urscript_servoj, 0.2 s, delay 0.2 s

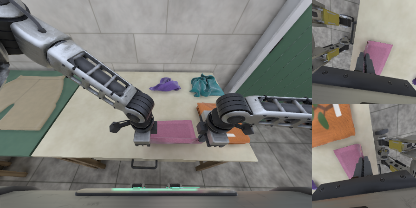R joints 67 59 -91 140 66 -85 -8, 266 -187 918, 0 0 -100, -100 2 0, 3. L joints 104 13 -124 127 83 -57 20, 268 41 918, 0 0 -100, 100 -2 0, 4. Torso joints 470. Base. Head 0 52. Camera 115 0 1336, 62 0 -79, 0 -100 0
servoj([1.1654, 1.0361, -1.5902, 2.4405, 1.1545, -1.4904, -0.1327]) # right
rq_move(247) # right
servoj([1.8144, 0.2283, -2.1621, 2.2085, 1.4431, -0.9984, 0.3566]) # left
rq_move(245) # left
set_torso([0.470])
set_base([0.000, 0.000, 0.0000])
set_head([0.0013, 0.9072])

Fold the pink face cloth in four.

servoj([1.1751, 1.0044, -1.5770, 2.3268, 1.1798, -1.4716, -0.2237]) # right
rq_move(255) # right
servoj([1.7848, 0.2419, -2.1880, 2.1109, 1.4691, -0.9824, 0.2613]) # left
rq_move(255) # left
set_base([0.000, 0.000, 0.0001])
